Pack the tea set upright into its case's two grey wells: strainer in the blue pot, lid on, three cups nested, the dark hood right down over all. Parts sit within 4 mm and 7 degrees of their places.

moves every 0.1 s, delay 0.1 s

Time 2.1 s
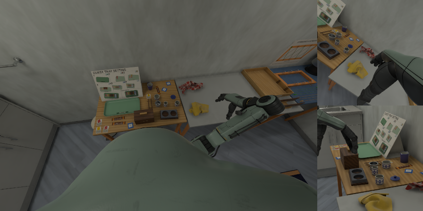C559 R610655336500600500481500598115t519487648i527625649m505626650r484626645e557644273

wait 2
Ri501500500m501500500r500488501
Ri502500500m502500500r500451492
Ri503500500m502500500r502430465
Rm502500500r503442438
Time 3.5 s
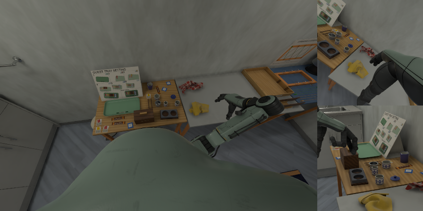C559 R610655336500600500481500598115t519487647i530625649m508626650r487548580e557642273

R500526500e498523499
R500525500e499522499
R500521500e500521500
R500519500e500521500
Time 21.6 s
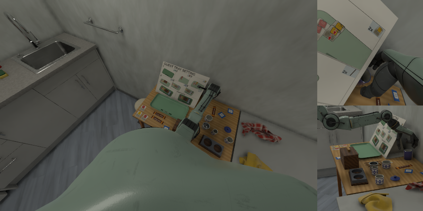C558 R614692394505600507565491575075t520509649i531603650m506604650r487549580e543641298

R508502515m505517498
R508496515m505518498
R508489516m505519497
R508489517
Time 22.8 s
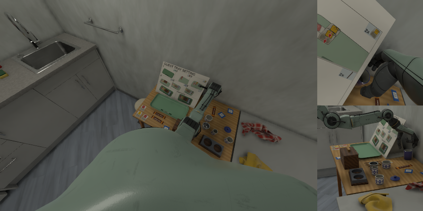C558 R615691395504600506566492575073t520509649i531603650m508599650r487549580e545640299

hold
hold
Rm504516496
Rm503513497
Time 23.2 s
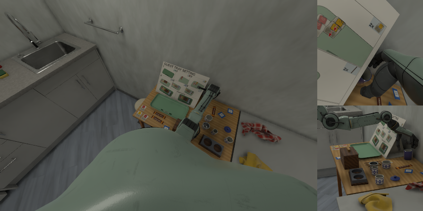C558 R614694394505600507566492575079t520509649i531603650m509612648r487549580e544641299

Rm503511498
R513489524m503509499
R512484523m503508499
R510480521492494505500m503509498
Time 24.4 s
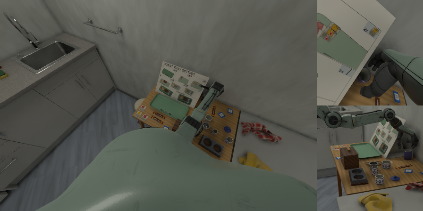C558 R613692394500600503561497579073t520509649i531603650m506600650r487549580e545639299

hold
R501500519m510523495
hold
Rm511522495
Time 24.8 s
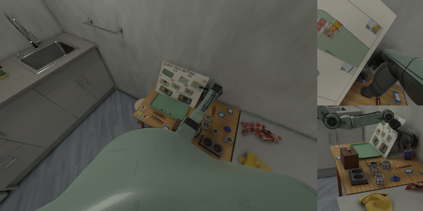C558 R613693394501600506561495579075t520509649i531603650m506604650r487549580e544640298

R501499519m511521495
hold
Rm511520495
R501498519
Rt500501500i500499500m506510498
R498498515t500504500i500495500m501498500
R494499511t500508500i500492500m501493500
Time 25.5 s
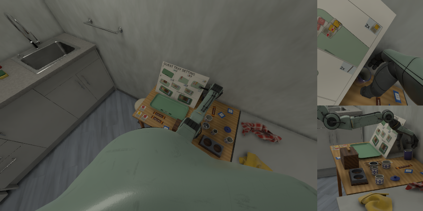C558 R613693393501600506561494579075t520509649i531603650m508604650r487549580e544640298

R493500505493496501500t500510500i500490500m501491500
R493500499494502502500t500511500i500489500m501492500
R496499496496506502500t500510500i500489500m500490500
R498498495498507500500t499509500i500489500m500489500
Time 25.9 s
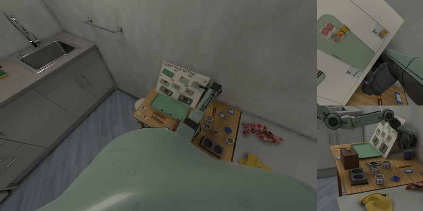C559 R610693392500600502562498579053t520520649i531592650m508593650r487549580e543640296

R499499496498506500500t499510500i500494500m500489500
R499500499499504500500t500504500i500494500m500495500
Rt500504500m500497500
R499501500t500502499i500498499
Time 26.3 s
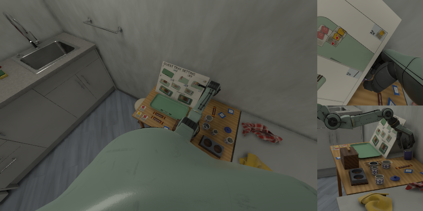C559 R610692391500600500569500573031t519530649i531581650m508580650r487549580e541640297

R499500500t501508498i499496499m500495499r500500498
Rt500501500i500499500m500499500r500499500
Rt500503499i500498500m500499499r500500499
Rt500498501i500502501m500502501r500500501
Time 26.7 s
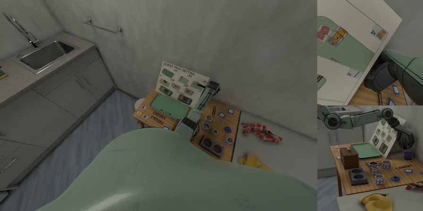C559 R610692391500600500569500573024t520535648i531577650m508577649r487548579e541641297

Ri500501500
hold
R500501500500499500500
R501504499500493500500
R501508498500487500500
R501512498500489500500
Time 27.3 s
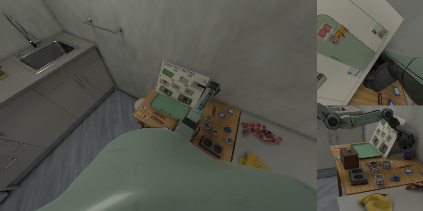C559 R610693391500600500565500576026t520533649i531578650m508579650r487548580e542640296

R501515499500494500500
R500516500
R500515500
R500511500
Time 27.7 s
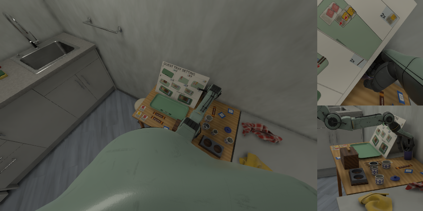C559 R610699391500600500557500582026t520533649i531578650m508579650r487548580e543640296

R500506500
R500503500m500500499
hold
hold
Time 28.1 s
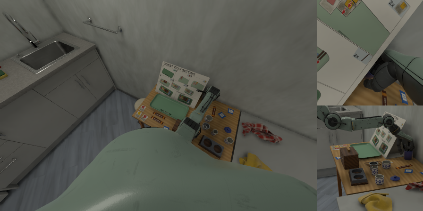C559 R610703391500600500557500582026t520533649i531578650m508578650r487548580e543640296

hold
Rt500504500i500497500m500498500
Rt500506500i500496500m500496501
Ri500496500
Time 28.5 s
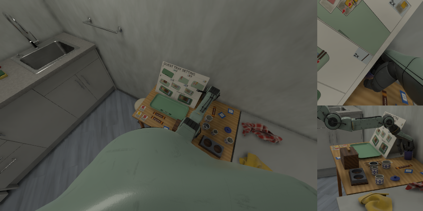C559 R610703391500600500557500582024t520534649i531578650m508578649r487548580e543640296

Rt500505500i500496500m500496500
Rt500505500i500496500m500494500
Rt500505500i500496500
Rt499505500i500495500m500495500
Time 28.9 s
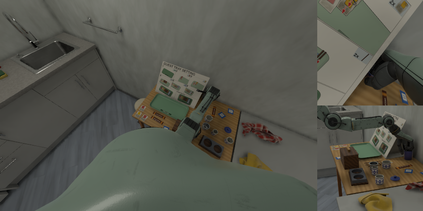C559 R610703391500600500557500582012t520541649i531572650m508572650r487548580e543640296

Rt499505500i500495500m500494500
Rt500505500i500497500m500494500
Rt501505498i499498499m500498498
Rt501512496i499496498m499496497r500500497
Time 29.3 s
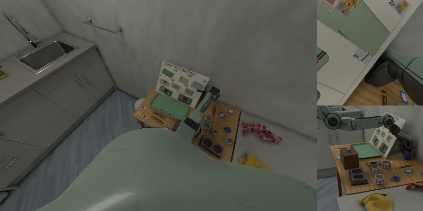C559 R610703391500600500557500582004t519544650i531568650m509567651r487548580e543640296

Rt502518493i498492497m499493495r500500496
Rm499492496
Rt502518494i499491497m499491496r500500497
Rt502517494r500500497
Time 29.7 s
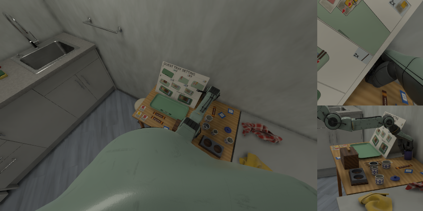C559 R610703391500600500557500582002t520547648i530568650m508567650r487548576e543640296

Rr500500497
R500497499r500501497
R500492499r500501497
R499489495
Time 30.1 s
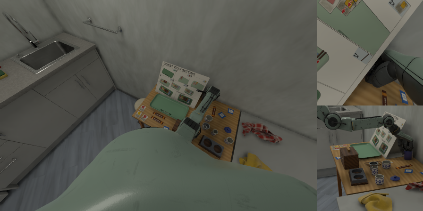C559 R610702390500600500557500582002t519546649i531567650m508567650r487549572e543640296

R499488488r500501497
R499489483
R499490481
R498494482r500502499
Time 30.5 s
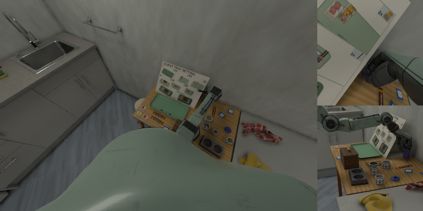C559 R610698386501600500557500582002t519547649i531567650m508567650r487550569e542643292

R499496485
R499497489
R500498493
R500498496
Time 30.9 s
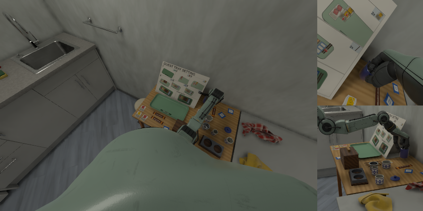C559 R609696379500600500557500582002t519547649i531567650m508567650r486552568e540647287

hold
hold
hold
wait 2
R499490495
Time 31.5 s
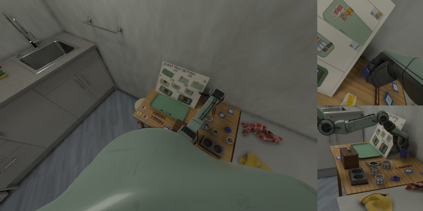C559 R609695378500600500557500582002t519547649i531567650m508567650r487552568e540648286

R498482489
R495478476500501500500
R492480463500502501500
R491484454500503501500
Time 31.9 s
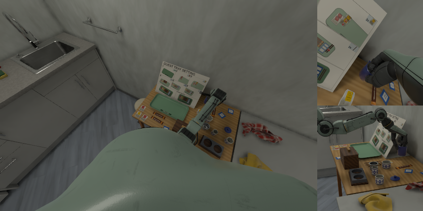C559 R608689373500600500557500582002t519547649i531567650m508567650r486552568e538650283

R491488449500503500500
R490491447499503500500
R490492448499503501500
R490494448499502501500
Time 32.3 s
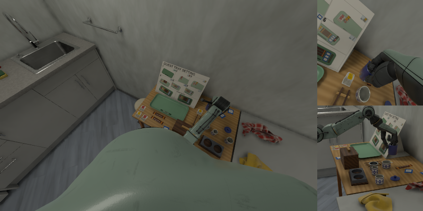C559 R604683352501600501561499579002t519547649i531567650m508567650r486552568e531658270

R490497447499502501500
R490499446499503501500
R490501446499503501500
R489503447499502501500
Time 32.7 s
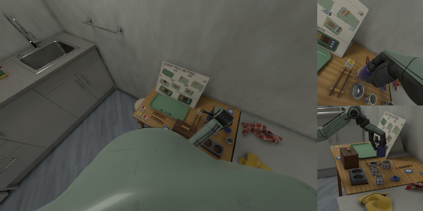C559 R600681329500600501564499577002t519547649i531567650m508567650r486552568e522663257

R490506447499503501500
R490508447499503500500
R490510448499503500500
R491514454
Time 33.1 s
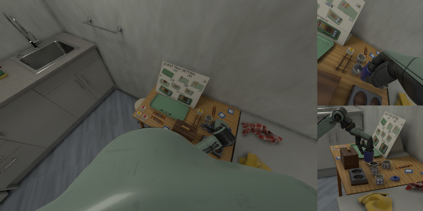C559 R596683305500600501567499574002t519547649i531567650m508567650r486552568e510666247

R493518462499502501500
R495518476
R498515489499501500500
R499510497
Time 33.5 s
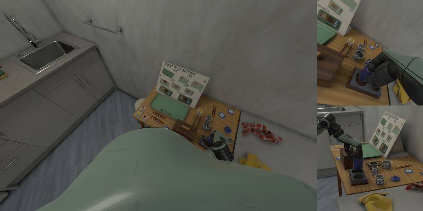C559 R593690289500600501569500572002t519547649i531567650m508567650r486552568e500666242

R499505499
R500502499
hold
hold
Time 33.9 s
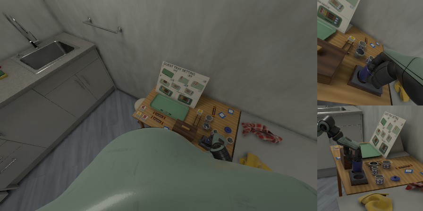C559 R592693288500600500569500572002t519547649i531567650m508567650r486552568e498666241

hold
hold
R497501498503500496500
R494503496506500493500
R495505496m499490495
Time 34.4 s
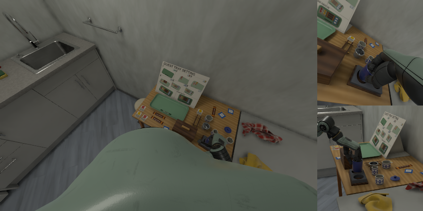C559 R592694288502600501569498572002t519547649i531567650m508567650r486552568e495666241

R498505499502500499500
R500506500
R501506500
R500507500
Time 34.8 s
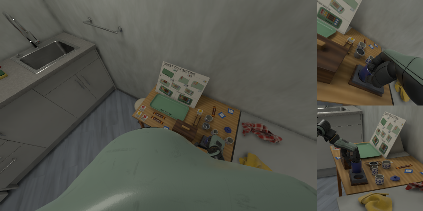C559 R591696287506600506569492572002t519547649i531567650m508567650r486552568e490666240

R499508500
R499507500500500499500
R500505500
R500503500
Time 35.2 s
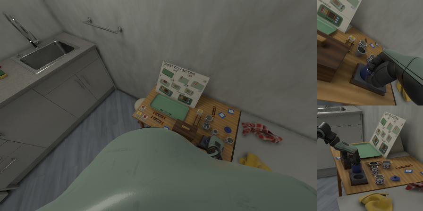C559 R591699287506600506569492572002t519547649i531567650m508567650r486552568e489665240

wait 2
Rt501509498i499496499m500495498
R500500500t500499500i500499500m500499500
Ri500501500m500501500
R500500500
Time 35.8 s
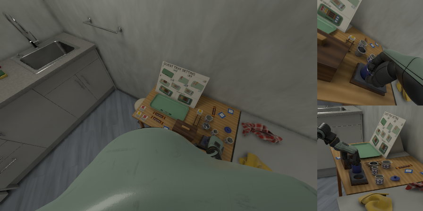C559 R591700287506600506569491572004t519545649i531568650m508568651r486552568e489665240

R500496500t500500499i500501500m500501500
R500489500t500499500i500501500m500501500
R500481500t500495500i500505500m500505500r500500501
R500476501t500490500i500509500m500508499r500498505
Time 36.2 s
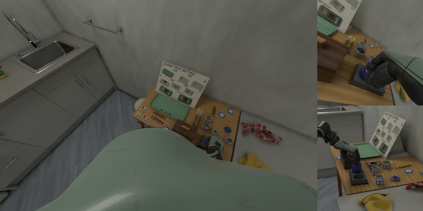C559 R591697287506600506569491572007t519543649i531570650m508570651r486552568e489665240

R502473507500504501500t500487499i500511500m500510499r500499506
R504474515499508501500t500489500i500511500m500510500r500499506
R506480525499512502500t500490500i500511500m500510500r500499506
R509486534499516503500t500491500i500511500m500510500r500498505
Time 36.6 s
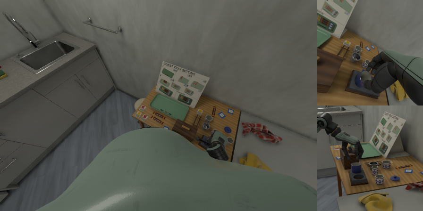C559 R592685292506600504575493566033t519530648i531583650m508582650r487550575e494666240

R510494542498517503500t500490500i500511500m500511500r500498504
R511501545498517502500t500489500i500510500m500511500
R510509543499517502500t501489500i500510500m500511500
R509515539500517502500t501490500i500509500m500509500
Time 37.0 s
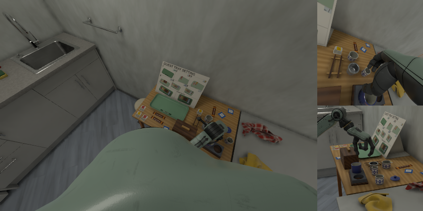C559 R597684310502600500590498544059t519517648i531597650m508596650r487548579e506666246

R508521533500516501500i500505500
R506524526500514501500
R504521517501510501500
R502516508501505500500
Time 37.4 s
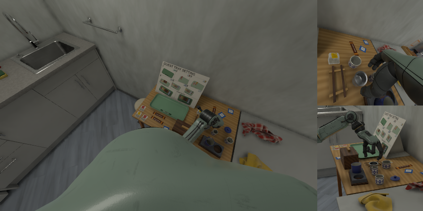C559 R599693323499600499597501522074t520510649i531603650m508603650r487548580e513665254

R500510502
R500505500
R500502500
R500501501500501500500
